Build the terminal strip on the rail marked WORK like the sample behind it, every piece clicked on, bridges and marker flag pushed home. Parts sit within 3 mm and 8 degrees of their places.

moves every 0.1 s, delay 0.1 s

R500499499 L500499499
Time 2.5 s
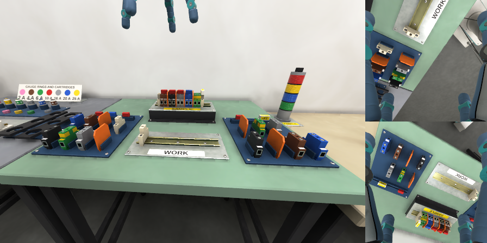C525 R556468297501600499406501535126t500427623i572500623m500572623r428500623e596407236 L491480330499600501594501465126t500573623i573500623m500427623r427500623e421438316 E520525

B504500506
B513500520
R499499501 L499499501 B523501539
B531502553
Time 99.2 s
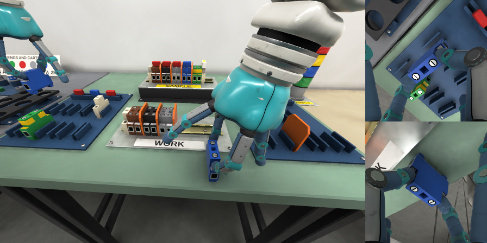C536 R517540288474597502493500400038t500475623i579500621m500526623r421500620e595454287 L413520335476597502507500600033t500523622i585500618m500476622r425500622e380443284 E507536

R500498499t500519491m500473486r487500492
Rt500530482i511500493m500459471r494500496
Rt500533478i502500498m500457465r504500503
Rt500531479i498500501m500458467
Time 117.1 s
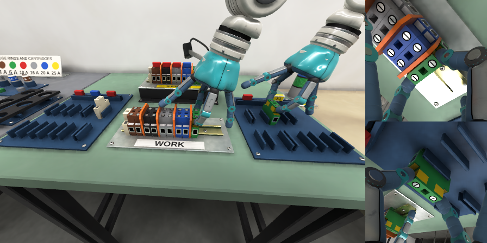C536 R561538325466594503493500400038t500474623i594500610m500525623r405500609e624463272 L511538314469595501506501600033t500522621i580500620m500476621r422500621e463457305 E507536

R501495501t500534476i496500503m500456462 L499505499
R500489500t500533477i494500504m500456463r505500504 L499500498
R500481500i494500504r505500504 L500497498
R500475499i494500504r505500504 L500495498
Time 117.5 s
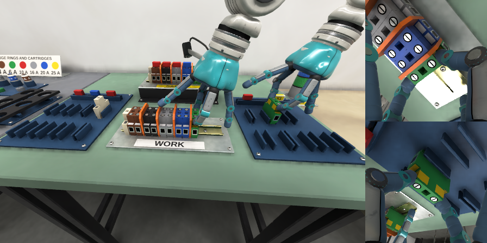C536 R561536325466594502493500400033t500478621i590500614m500524622r409500613e624462271 L511538314469595501506502600033t500522621i580500620m500476621r424500622e463457304 E507536

R500471499i494500504r506500504
R499472499e500485498
R499477498i494500503r506500504e500487498
R500484498r506500503e500490498
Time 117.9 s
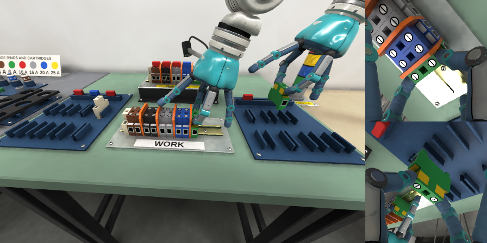C536 R561526325466594503493500400033t500478621i583500618m500524622r415500617e625456269 L511537314469595500506502600033t500522621i580500620m500476622r424500622e463456304 E507536

R500491498e500496499
Ri496500502r504500502
Rr505500502
hold
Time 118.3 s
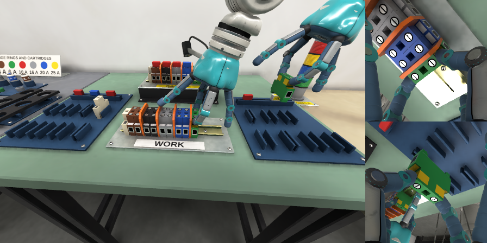C536 R561522325466594502493500400033t500478621i578500620m500524622r421500620e625454269 L511537314469595500506502600033t500522621i580500620m500476622r424500622e463456304 E507536

Lt500474485i503500498m500537475
L500497499t500491496i501500499m500515494
L500498499t500501500i501500500m500499500
L500499499t500502500i501500500m500498500
L500498499t500502500m500497500
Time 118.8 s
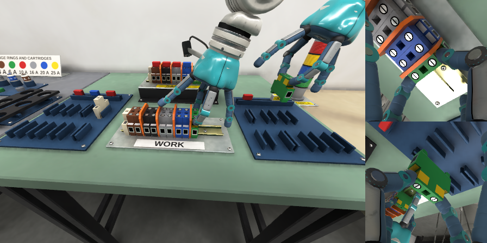C536 R561522325466594503493500400033t500478621i576500622m500524622r425500622e625454269 L511537314469595500506502600036t500524622i579500621m500475622r424500622e463456304 E507536

L500492499t500502500m500498500
L499484499t500503500i503500498m500497500r496500498
L494473500i505500497r495500498
R499498499 L488465502t500503501i509500494m500497501r488500493
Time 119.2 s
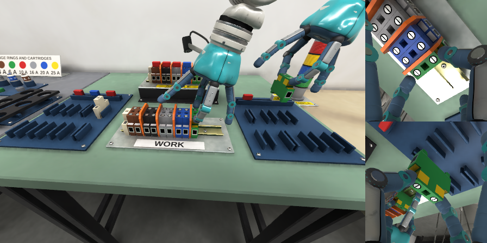C536 R561522325466594502493500400033t500478621i576500622m500524622r425500622e625454269 L511534314469595501507502600041t500527622i579500621m500472622r424500622e462454304 E507536

R493500498 L476466507500500501500t500503501i512500492r486500491
R485502496 L464473510500500502500t500499501i514500489m500503500r485500489
R473504492 L456482512t500497501m500505500
R462506489 L453490513501500502500
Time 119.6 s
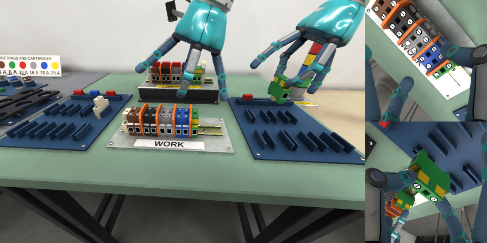C536 R558523324466594502493500400033t500478621i576500622m500524622r425500622e623454270 L501521317468595501507501600047t500530623i589500615m500470623r410500614e451445306 E507536

R455508487 L452497513t500496500m500505500
R451510486 L452502514500500502500t500491497i502500498m500512496r501500500
R450511486 L452506514500500502500t500498500i503500497m500502500r499500499
R452511486 L452508513501501502500t500492497i501500499m500512496r501500501
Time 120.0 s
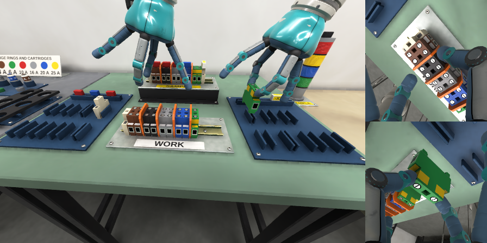C536 R539527319466594502493500400033t500478621i576500622m500524622r425500622e615455277 L480519323466594501507501600034t500524623i594500611m500477622r405500609e434441307 E507536

R456511487 L453509513t500502502i502500498m500496502r498500499e467499496
R462511488 L455512512501500502500t500502501
R474509492 L459513511
R485507496 L465513510i502500498
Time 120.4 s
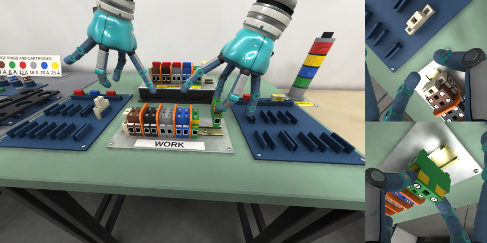C536 R520532314466594502493500400033t500478621i576500622m500524622r425500622e602457285 L460524329463593503507500600029t500522623i592500612m500480622r404500608e419442305 E507536

R494503498 L476510507i504500496
R499500498 L486508503
hold
R500498499499500500500t500531479m500456462 L499500499
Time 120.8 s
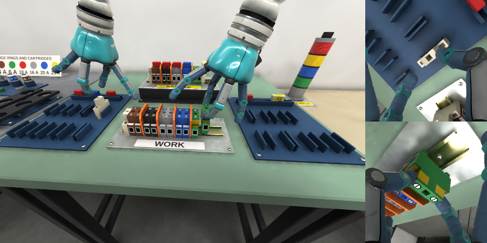C536 R516535313466594502493500400033t500478621i576500622m500524622r425500622e598459286 L449530333463593503507500600033t500523623i592500612m500477623r403500608e412445304 E507536

R500498499
hold
R500499499 L500499499
R497501500 L500504499
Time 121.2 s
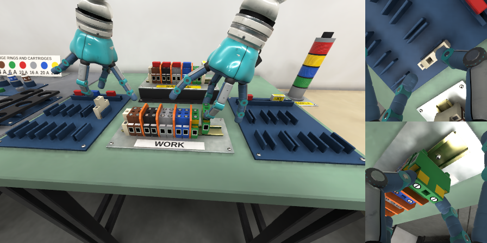C536 R516535313466594502493499400033t500478621i576500622m500524622r425500622e598459286 L449530333463593503507500600033t500523623i592500612m500477623r403500608e412445304 E507536

R494503500500499500500 L500509499
R495505499 L500512499
R498507499 L500512499t500496500m500504500
R500508500e498502501 L500509499t500490500m500505500
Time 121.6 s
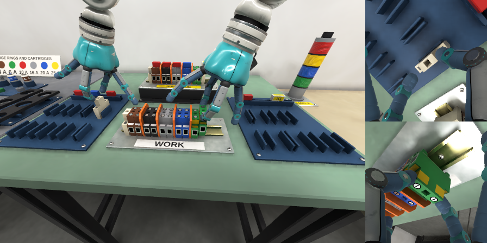C536 R514536313466594501494499400033t500478621i576500622m500524622r425500622e597460287 L449534333463593503507500600034t500523623i592500612m500477623r403500608e412447305 E507536

R500509499 L500505500t500495500m500505500
R500510499 L500502500t500495500m500505500
R501514499 Lt500497500m500505500
Rt500532478m500457465 Lt500492496i504500497m500511495r501500501
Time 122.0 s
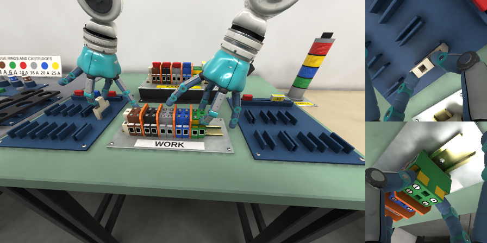C536 R514539313465594502494500400033t500477621i576500622m500523621r425500622e596461288 L449537333463593503507500600023t500517623i592500612m500481623r403500608e413449306 E507536

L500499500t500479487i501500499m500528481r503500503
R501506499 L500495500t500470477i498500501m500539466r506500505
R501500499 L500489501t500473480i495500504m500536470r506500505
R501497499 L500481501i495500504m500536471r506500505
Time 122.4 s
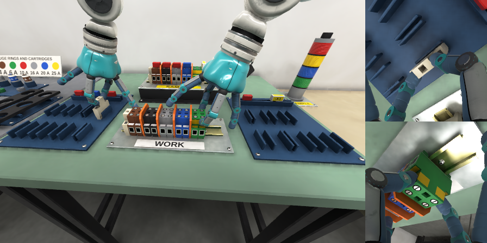C536 R514539313465594502494500400033t500478621i576500622m500524621r425500622e596461288 L449537333463593503507500600018t500514622i593500612m500483622r406500610e413449306 E507536

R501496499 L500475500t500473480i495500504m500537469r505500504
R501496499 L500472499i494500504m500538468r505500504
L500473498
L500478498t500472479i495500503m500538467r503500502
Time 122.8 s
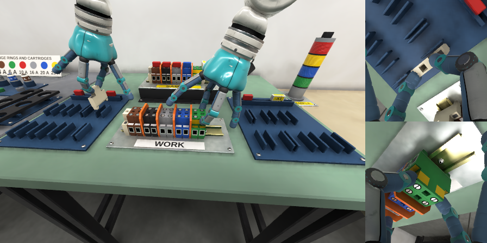C536 R514538313466594501494499400033t500478621i576500622m500524621r425500622e596461287 L449527333463593503507500600017t500514622i587500616m500483622r412500615e411444303 E507536

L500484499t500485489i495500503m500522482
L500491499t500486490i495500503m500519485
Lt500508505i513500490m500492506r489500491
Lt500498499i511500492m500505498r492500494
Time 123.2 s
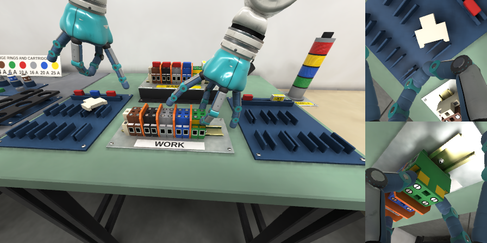C536 R514538313466594501494499400033t500478621i576500622m500524621r425500622e596461287 L449521333463593503507500600000t500504618i581500619m500497616r415500618e410440302 E507536

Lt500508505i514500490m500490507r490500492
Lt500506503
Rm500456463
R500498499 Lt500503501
